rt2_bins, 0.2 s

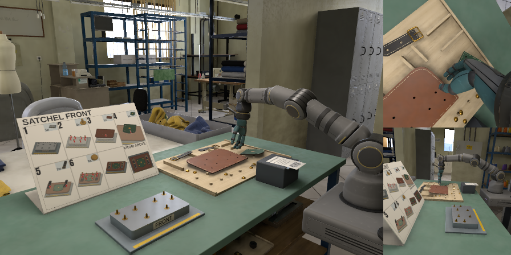R 604 -24 65, 0 70 -72, 0 -72 -70, 21, tips 13 31 104, 17 64 106, 4 65 106. Base. Camera -171 975 450, 70 -67 -24, -69 -72 -1

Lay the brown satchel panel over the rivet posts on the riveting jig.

0 128 131 119 128 128 128 188 128 128 128 128 128 128 128 128 128 128 128 128
